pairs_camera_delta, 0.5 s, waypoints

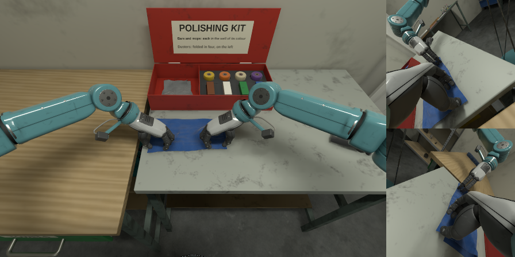R 78 51 615, 1 62 78, -100 1 0, 33, tips 15 23 124, 21 71 125, 4 71 125. L -116 56 610, 0 62 78, -100 0 0, 33, tips 15 -23 124, 21 -71 126, 4 -71 125. Base. Head 0 52. Camera 1352, 0 -62 -78

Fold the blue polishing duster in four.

R: position x=-1 y=+3 z=+4 rotation rx=+0.1 ry=+0.0 rz=+0.0 grip=+1 thumb thumb_x=+0 thumb_y=+0 thumb_z=+0 index index_x=+0 index_y=-1 index_z=+0 middle middle_x=+0 middle_y=+1 middle_z=+0 | L: position x=+1 y=+4 z=+5 grip=+1 thumb thumb_x=+0 thumb_y=+0 thumb_z=+0 index index_x=+0 index_y=+0 index_z=+0 middle middle_x=+1 middle_y=-1 middle_z=+0 | base forward=+0 left=+0 turn_left=+0.0
